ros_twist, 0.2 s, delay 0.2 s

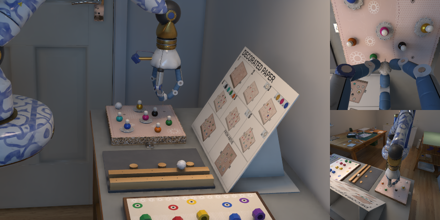R 559 182 893, 0 -1 -100, 51 86 -1, 19, tips 0 -17 146, 15 8 146, -15 8 146. Base. Camera 254 -1365 1474, 18 91 -37, 98 -18 5

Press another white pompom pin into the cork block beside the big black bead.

twist: {linear: {x: 0.028, y: 0.117, z: -0.040}, angular: {x: 0.00, y: 0.00, z: 0.16}}
gripper: {position: 0.003}
thumb: {thumb_x: 0.000, thumb_y: 0.000, thumb_z: 0.000}
index: {index_x: 0.000, index_y: 0.000, index_z: 0.000}
middle: {middle_x: 0.000, middle_y: 0.000, middle_z: 0.000}
cmd_vel: {linear: {x: 0.000, y: 0.000}, angular: {z: 0.00}}
